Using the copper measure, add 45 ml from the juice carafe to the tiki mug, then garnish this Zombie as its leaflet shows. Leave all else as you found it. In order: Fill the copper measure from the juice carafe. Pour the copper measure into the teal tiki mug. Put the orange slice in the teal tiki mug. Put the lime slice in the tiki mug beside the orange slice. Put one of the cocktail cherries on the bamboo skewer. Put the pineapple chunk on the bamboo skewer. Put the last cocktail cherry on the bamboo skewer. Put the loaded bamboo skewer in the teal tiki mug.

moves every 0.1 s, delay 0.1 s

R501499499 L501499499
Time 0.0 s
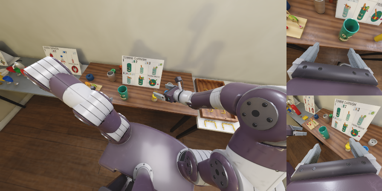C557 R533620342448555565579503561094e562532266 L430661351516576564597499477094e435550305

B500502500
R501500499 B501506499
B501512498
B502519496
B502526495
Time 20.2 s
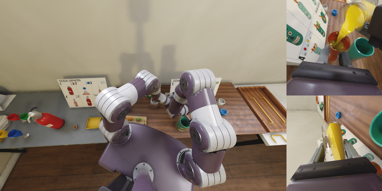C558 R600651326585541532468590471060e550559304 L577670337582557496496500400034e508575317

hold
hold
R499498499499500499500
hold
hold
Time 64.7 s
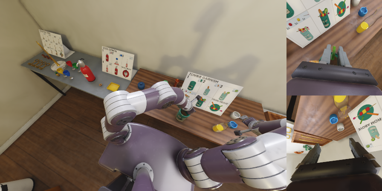C557 R674648293559575531454500589093e605547262 L602669330561577518528501404024e522574302

L487471500500499500500
L480480503500498501504
L475492506499497501500
L472502509499496501500
L468508511499495502500
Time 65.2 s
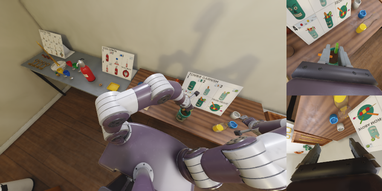C557 R674648293559575531454500589093e605547263 L593659332560578520531500405028e517563301

L467509511500495502505
L468509510500495501500
L470508509500495501503
L467508510500495502500
L462507513499494502500
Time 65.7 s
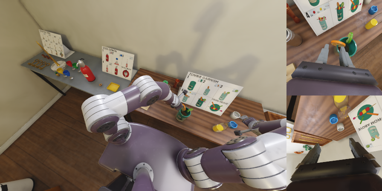C557 R674648293559575531454500589093e605547262 L577664338556579524539500408036e507565301

L454505516499493502500
L447504518499492502500
Re499500500 L443502519499492502500e479489506
Re498501500 L441501520499491502500e481487508
L442501520499491503500
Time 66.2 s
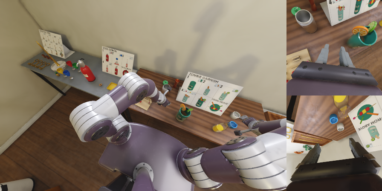C557 R674649293559574531454500589093e605547262 L552667347551581529551500414036e496563303

L441501520499491503500
L444501519499491502500
L447501518499491502500
L452501517499492502500
L458503514499493502500
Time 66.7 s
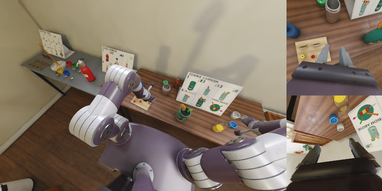C557 R674649293559575531454500589093e605547262 L524667357543583535563499423036e486558308

L460511514499493502500
L461520514499493502500
L459529514499493502500
L457534514499492503500
L456536514499491503500
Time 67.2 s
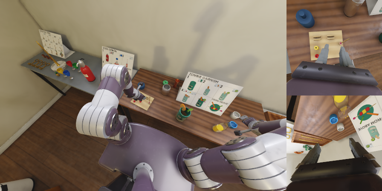C557 R674649293559575531454500589093e605547262 L503677365537585537572499431036e478563316

L457535514499491502500
L463530511499493502500
L472523508500495502500
L484512505500496501500
L494503502
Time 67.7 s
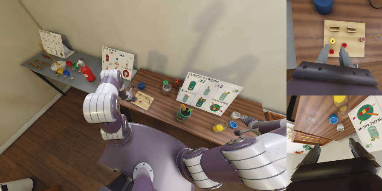C558 R674648293559574531454500589093e605547262 L486693371530587539580500440036e470577324

L498499500
hold
L499501500
L500507500
L501513499
